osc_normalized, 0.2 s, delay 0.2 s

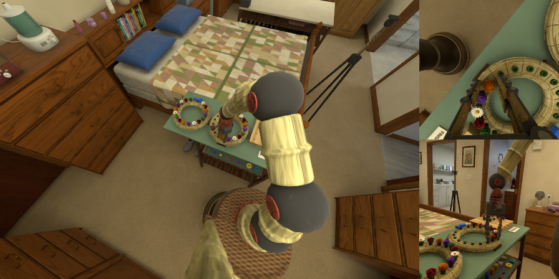R 490 237 862, -1 -1 -100, 82 58 -1, 42. Base. Camera 38 212 1717, 43 12 -89, 26 -97 0

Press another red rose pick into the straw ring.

[0.000, -0.002, 0.060, 0.000, 0.000, 0.000, 0.36, 0.000, 0.000, 0.000]
